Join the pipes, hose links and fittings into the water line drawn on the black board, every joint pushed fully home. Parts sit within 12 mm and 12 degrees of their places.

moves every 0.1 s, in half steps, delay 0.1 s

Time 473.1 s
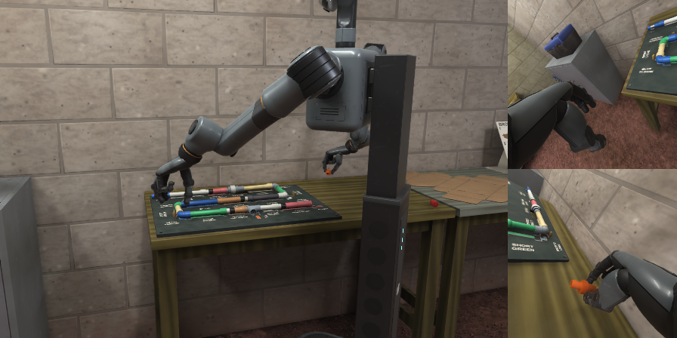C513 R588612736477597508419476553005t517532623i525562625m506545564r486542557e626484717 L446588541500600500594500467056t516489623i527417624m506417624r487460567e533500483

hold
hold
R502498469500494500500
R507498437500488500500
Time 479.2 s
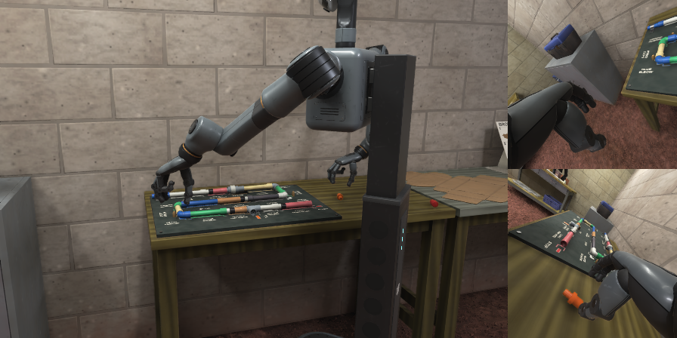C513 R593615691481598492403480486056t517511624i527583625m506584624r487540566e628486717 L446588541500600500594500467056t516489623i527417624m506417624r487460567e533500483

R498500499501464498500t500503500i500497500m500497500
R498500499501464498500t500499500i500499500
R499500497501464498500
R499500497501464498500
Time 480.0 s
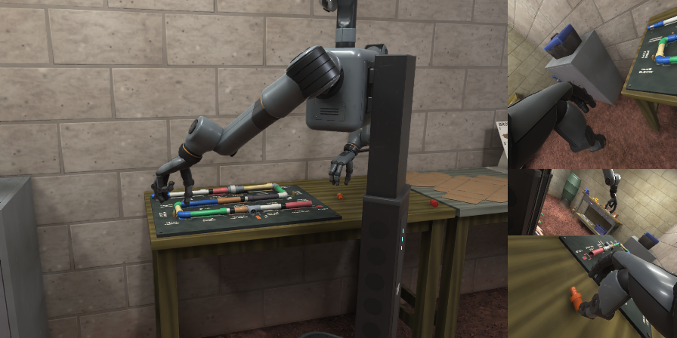C513 R592615690491599487426484435052t517513624i527581625m506581624r487540566e627485717 L446588541500600500594500467056t516489623i527417624m506417624r487460567e533500483

R499500496501462498500
R499500497500462500500
R499500497500464500500
R501500498503464499500
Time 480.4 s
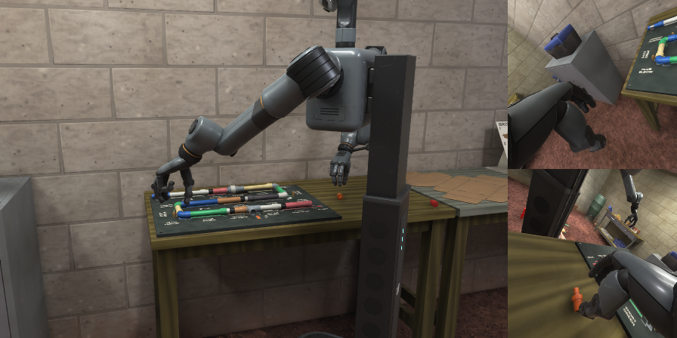C513 R592615689495599486447486417052t517513624i527581625m506581624r487540566e627486718 L446588541500600500594500467056t516489623i527417624m506417624r487460567e533500483

R501500496503462499500
R499500496503462499500
R499500497502462501500
R501500498502464501500
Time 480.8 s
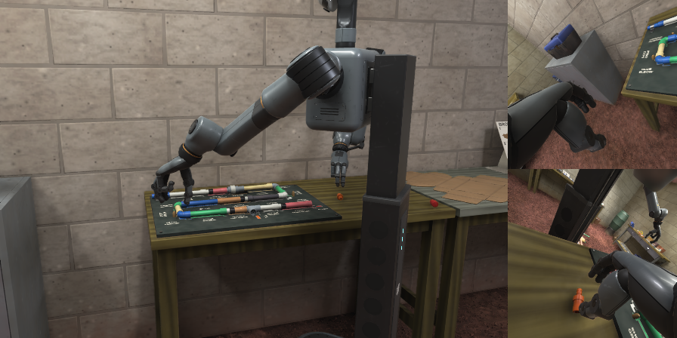C513 R592615689500599488472488405052t517513624i527581625m506581624r487540566e626489719 L446588541500600500594500467056t516489623i527417624m506417624r487460567e533500483

R499500497501464498500
R499500497503464499500
R501500498502464501500
R501500498500474500500
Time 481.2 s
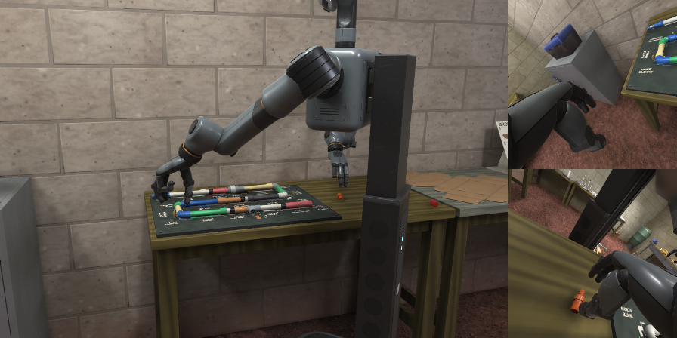C513 R592615688503599490500490401052t517513624i527581625m506581624r487540566e624492720 L446588541500600500594500467056t516489623i527417624m506417624r487460567e533500483

hold
hold
R501498498502486501500
R499498497502470501500
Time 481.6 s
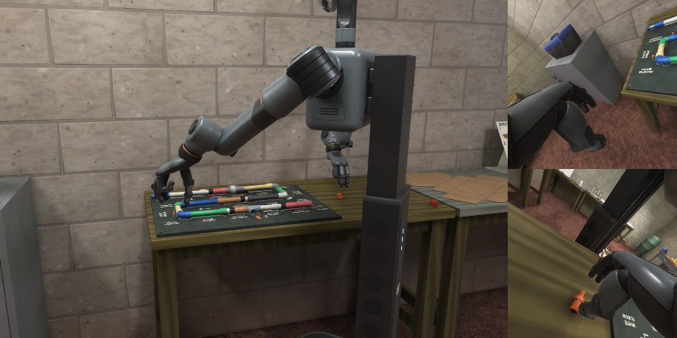C513 R592615688504599490509490401052t517513624i527581625m506581624r487540566e624493721 L446588541500600500594500467056t516489623i527417624m506417624r487460567e533500483

R497500497502462501500
R499502497502462501500e481510510
R499500497502464501500
R499498497502464501500
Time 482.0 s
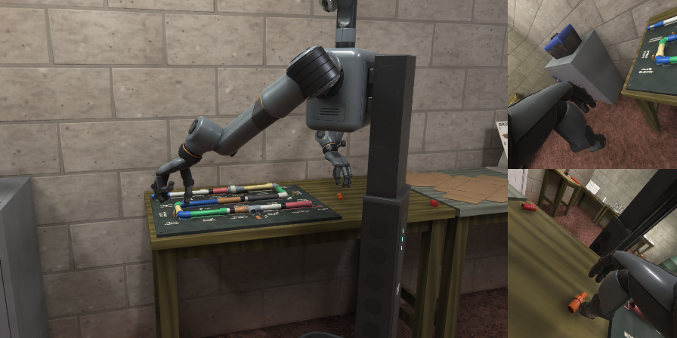C513 R592615688505600493536492407052t517513624i527581625m506581624r487540566e621495722 L446588541500600500594500467056t516489623i527417624m506417624r487460567e533500483

R501500496502464501500
R501500498501464503500
R499500497501464503500
R499500497501462503500
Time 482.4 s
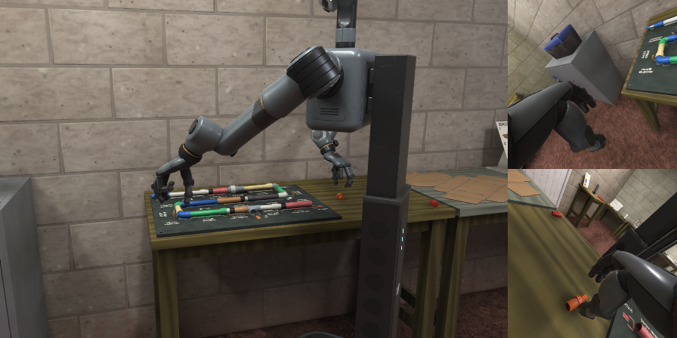C513 R592615687505600496561494421052t517513624i527581625m506581624r487540566e618498723 L446588541500600500594500467056t516489623i527417624m506417624r487460567e533500483

R499500497502462501500
R499500497502464501500
R499500496501464503500
R501500498501464503500
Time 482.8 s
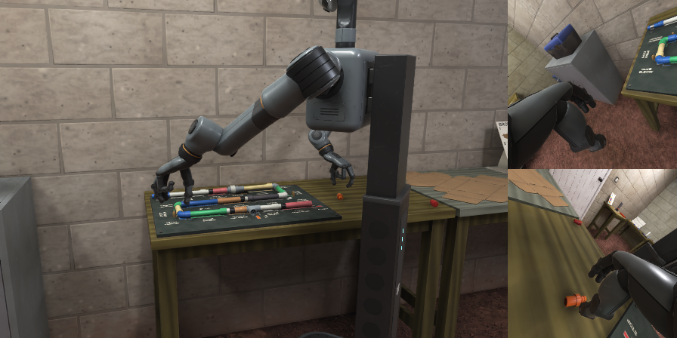C513 R592615686504600499581496441052t517513624i527581625m506581624r487540566e615501725 L446588541500600500594500467056t516489623i527417624m506417624r487460567e533500483

R501498498499464502500
R501498498499464502500
R501500496501462503500
R499500496501464503500
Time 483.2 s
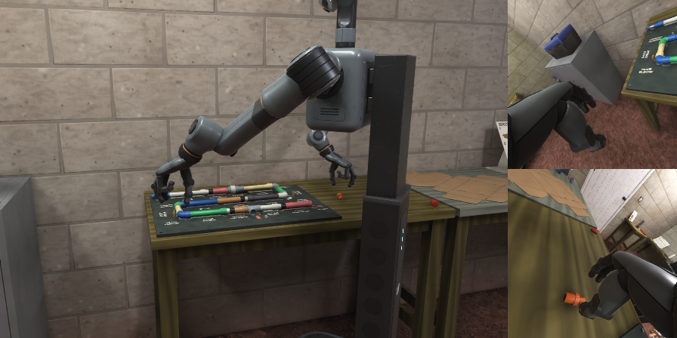C513 R592614686502600500594498466052t517513624i527581625m506581624r487540566e613504725 L446588541500600500594500467056t516489623i527417624m506417624r487460567e533500483

R499500497499466502500
R498502499499468502500
R500508500499476502500
R501512498500484500500
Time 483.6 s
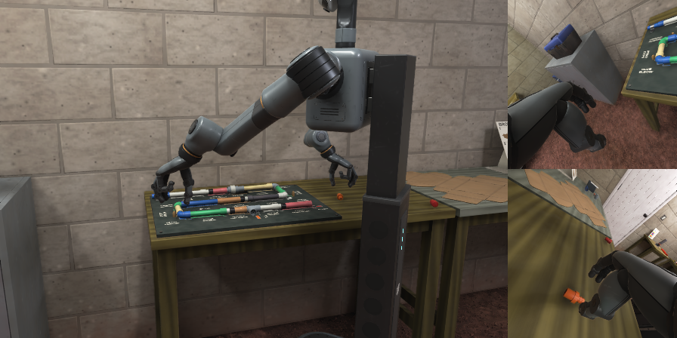C513 R592615685500600500600500491052t517513624i527581625m506581624r487540566e610507726 L446588541500600500594500467056t516489623i527417624m506417624r487460567e533500483

R503512499
R502506501500496500500
R500502500
hold
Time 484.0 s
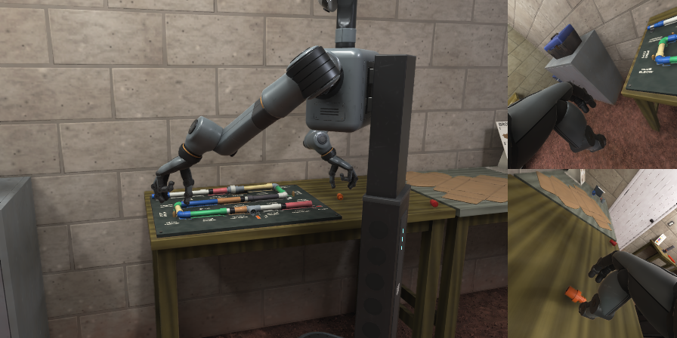C513 R592617685500600500600500497052t517513624i527581625m506581624r487540566e609509726 L446588541500600500594500467056t516489623i527417624m506417624r487460567e533500483

hold
R497514497502500501500t500502500i500497500m500497500
R494530494502502501500t500504500i500495500m500495500
R495540496t500505500m500495500
R496540499t500504500i500495500m500495500
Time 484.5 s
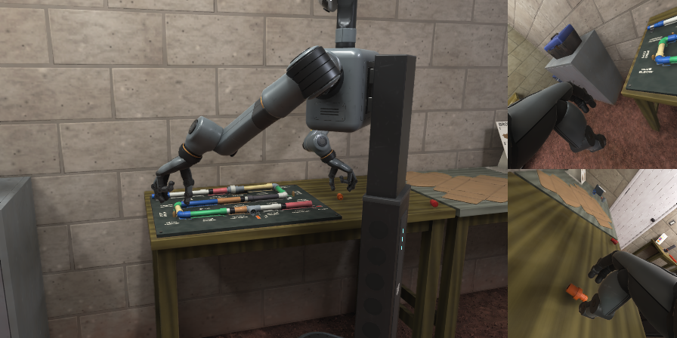C513 R591620685500600501600500497047t517514624i526578625m506578624r487540566e607513726 L446588541500600500594500467056t516489623i527417624m506417624r487460567e533500483

R498534499499500502500t500504500i500495500m500495500
R501526498t500504500i500495500m500495500
R500516500t500504500i500495500m500495500
R500508500t500504500i500495500m500495500
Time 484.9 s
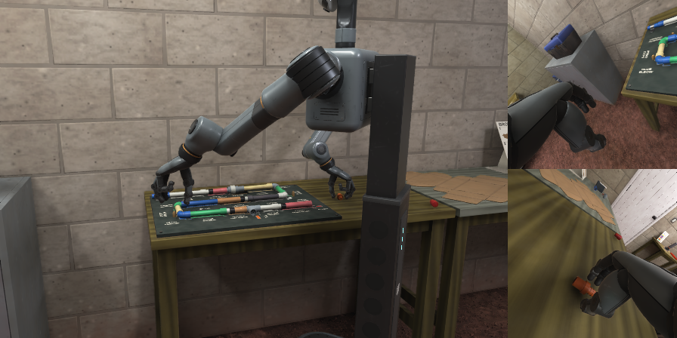C513 R591628684499600500600501496036t517520624i526572625m506572624r487540566e605519725 L446588541500600500594500467056t516489623i527417624m506417624r487460567e533500483

Rt500505500i500495500m500495500
Rt500505500i500495500m500495500
Rt500505500i500495500m500495500
Rt500505500i500495500m500495500
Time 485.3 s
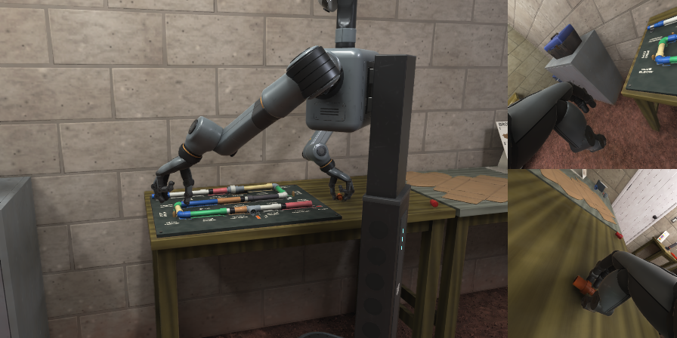C513 R591629684499600500600501497025t517525624i525566625m506566625r487540566e605519725 L446588541500600500594500467056t516489623i527417624m506417624r487460567e533500483

Rt500505500i499495500m500495500
Rt500506500i500499500m500495500
Rt500500499m500495500
Rm500495500
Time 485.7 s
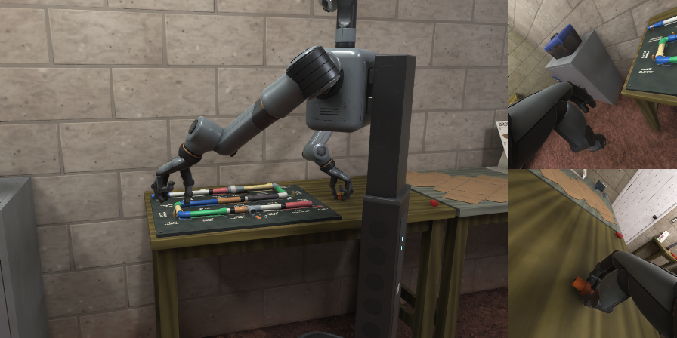C513 R591629684499600500600501497016t516529624i525563625m506559625r487540566e605519725 L446588541500600500594500467056t516489623i527417624m506417624r487460567e533500483

Rm500495500
Rm500494500
Rt501506499i500496499m500499499
Rt501512498i500494499m500498498r500500498
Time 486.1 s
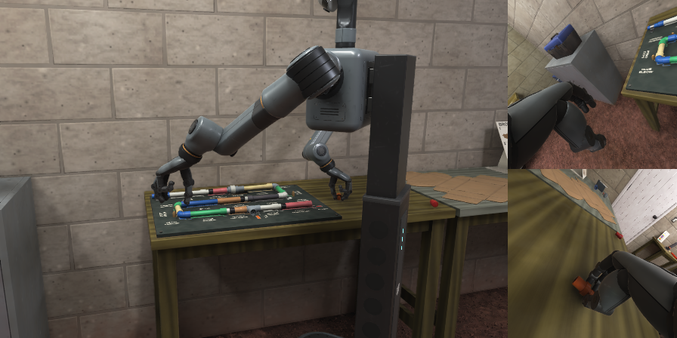C513 R591629684499600500600501497015t517527623i525563625m506554625r487540566e605519725 L446588541500600500594500467056t516489623i527417624m506417624r487460567e533500483

R498496499t501515497i499494498m500497497r500500497
R495474496t501513497
R488448492i499492498m500494497r500500497
R469436474500496500500r500500497
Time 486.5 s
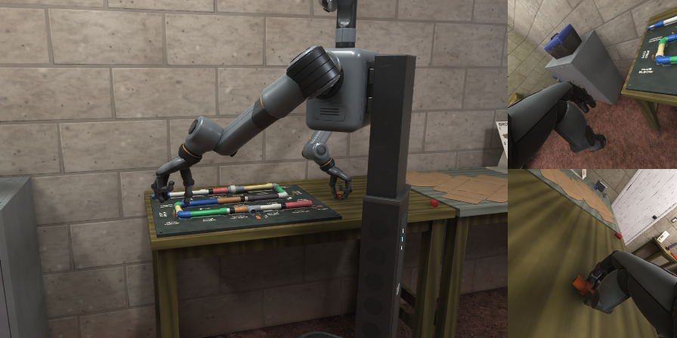C513 R590627684499600500600501497013t517530623i525563625m506556625r487540564e606518725 L446588541500600500594500467056t516489623i527417624m506417624r487460567e533500483

R448440456500494500500
R430458441500492500500r500500497
R420478433501490498500
R416492432501490498500e407570482
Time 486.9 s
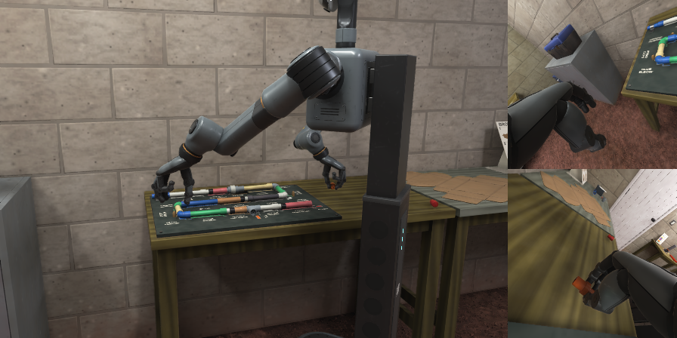C513 R580614675499600500600501500012t516530623i525562625m506555625r487540560e600519726 L446588541500600500594500467056t516489623i527417624m506417624r487460567e533500483

R416498430500492500500r500501498e404564472
R416500430500490500500
R418500431500490500500
R416500432499492502500r500501499
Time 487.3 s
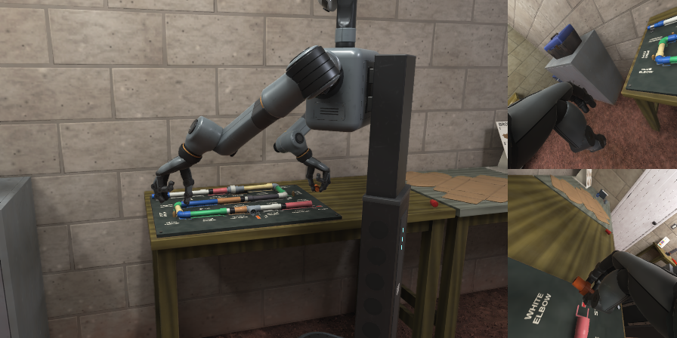C513 R561613660500600501600500508012t516530623i525562625m506555625r487541558e579533720 L446588541500600500594500467056t516489623i527417624m506417624r487460567e533500483

R418500431499492502500
R418502431500490500500
R418502433500490500500e406508435
R418500433499490502500e410498432
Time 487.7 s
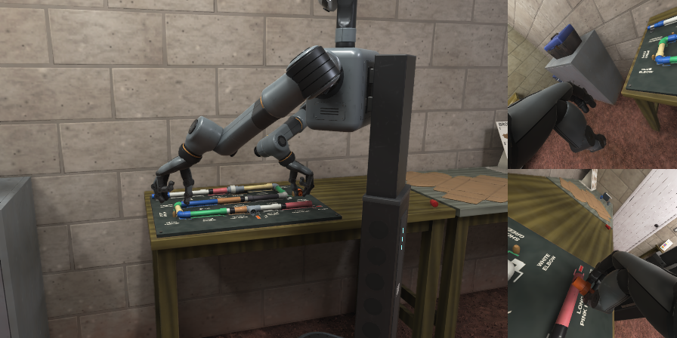C513 R543613644500600501599500515012t516530623i525562625m506555625r487542557e560542707 L446588541500600500594500467056t516489623i527417624m506417624r487460567e533500483

R418500431499490502500e413490427
R418500431498490499500e420486421
R418500433499490502500e434488415
R421506434499492502500
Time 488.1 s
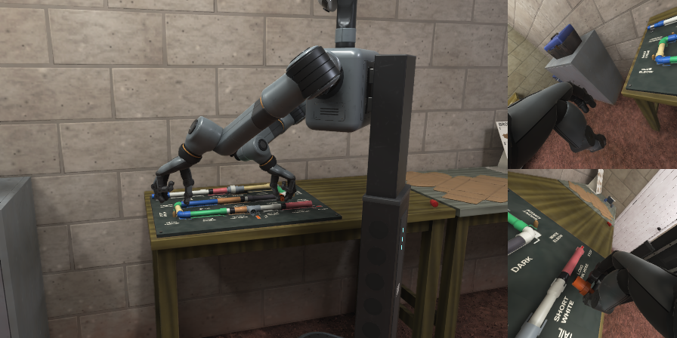C513 R525613629501600501597499523012t516530623i525562625m506555625r486542557e540541690 L446588541500600500594500467056t516489623i527417624m506417624r487460567e533500483

R431512442499492502500
R453524460
R475530481499498502500
R489526494
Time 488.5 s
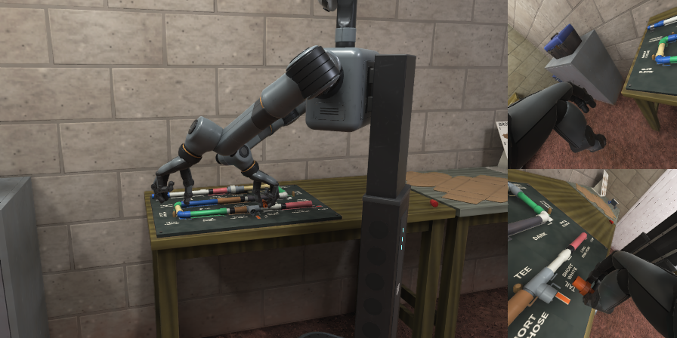C513 R510616616501600501596499528012t516530623i525562625m506555625r486542557e532540672 L446588541500600500594500467056t516489623i527417624m506417624r487460567e533500483

R496514499
hold
hold
hold
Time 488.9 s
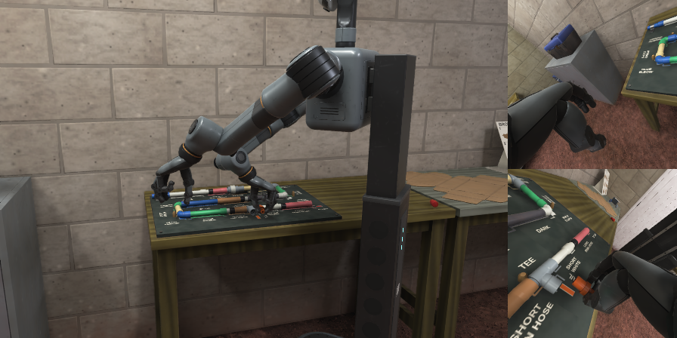C513 R509620615500600501596500528012t516530623i525562625m506555625r486542557e531541668 L446588541500600500594500467056t516489623i527417624m506417624r487460567e533500483

R481516506499492502500
R466532511497488501500
R474524508497490501500
R486510504
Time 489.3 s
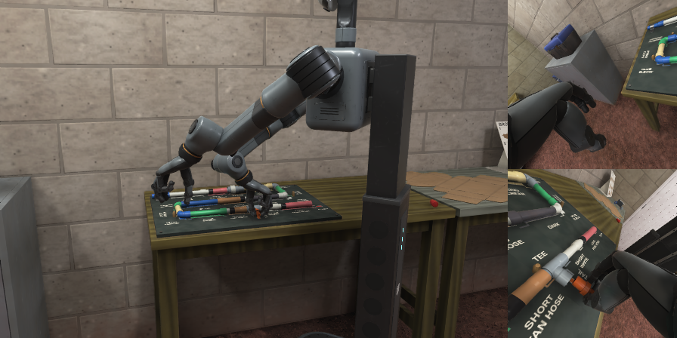C513 R504624617500600500594500533012t516530623i525562625m506555625r486542557e531541665 L446588541500600500594500467056t516489623i527417624m506417624r487460567e533500483

R496502501
hold
hold
hold
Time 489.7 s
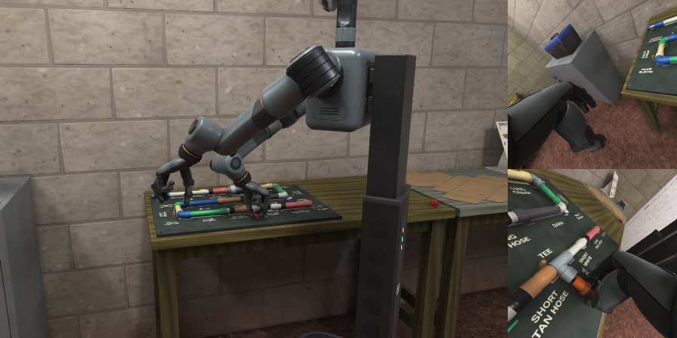C513 R503625617499600499594501535012t516530623i525562625m506555625r486542557e530541664 L446588541500600500594500467056t516489623i527417624m506417624r487460567e533500483

R501502503
R502504507
R501504509
R499502510
R497500514
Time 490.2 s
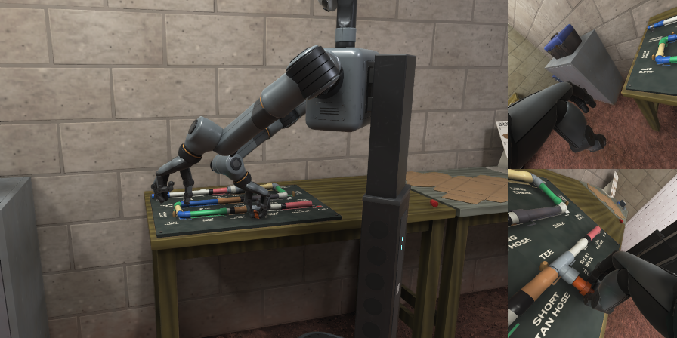C513 R503625618499600499594501535012t516530623i525562625m506555625r486542557e531541665 L446588541500600500594500467056t516489623i527417624m506417624r487460567e533500483

R497498516
R496500511
R499500504
hold
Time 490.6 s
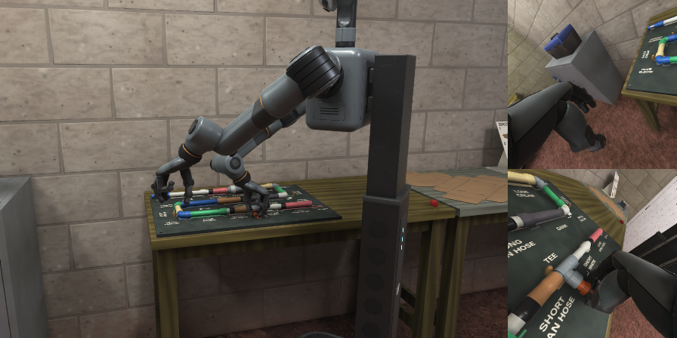C513 R502625621499600499594501535012t516530623i525562625m506555625r486542557e531541667 L446588541500600500594500467056t516489623i527417624m506417624r487460567e533500483

hold
R497500509t501515496i499490496m500493497
R493500519t502524491i499485494m500489494r500500501
R494500523t503531488i499482493m500486493
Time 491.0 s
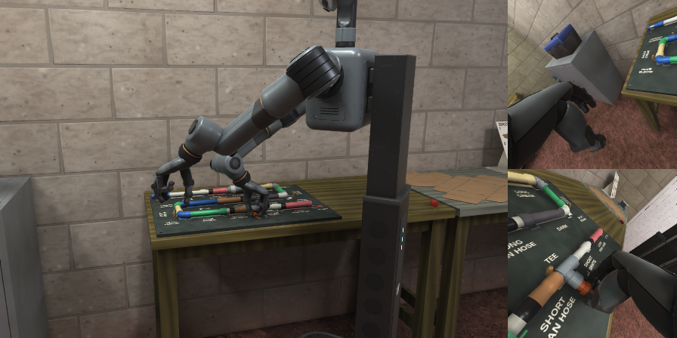C513 R502625621499600499594501535012t516530623i525562625m506555625r486542557e531540667 L446588541500600500594500467056t516489623i527417624m506417624r487460567e533500483

R493500525r500501500
R489500530t506531488i499482493m500485492
R489500532t507531487
R489500532t507532487
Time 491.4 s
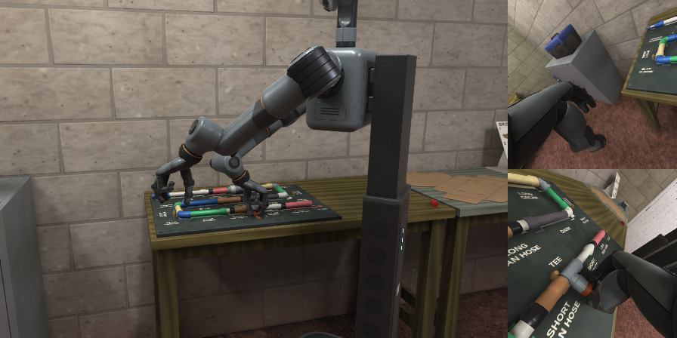C513 R502625624499600498594501535011t513530623i525561625m506555625r486543557e531540670 L446588540500600500595500467056t516489623i527417624m506417624r487460567e533500483

R489502530504502499500 L497500509
R490502528
R491502526504500501500
hold
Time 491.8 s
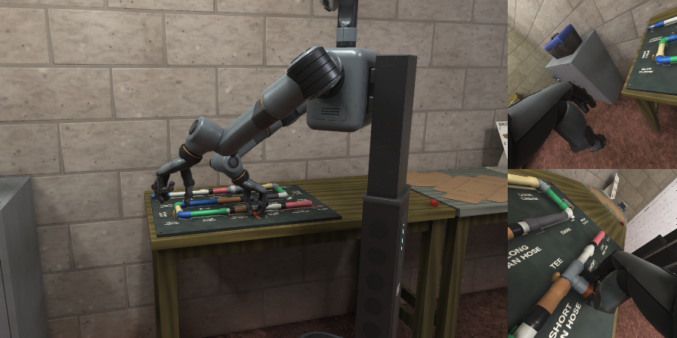C513 R502625625500600498594500534011t510530623i525561625m506555625r486543557e531540670 L446588540500600500595500467056t516489623i527417624m506417624r487460567e533500483

hold
R497502501
R503502480
R503502480 L499498504
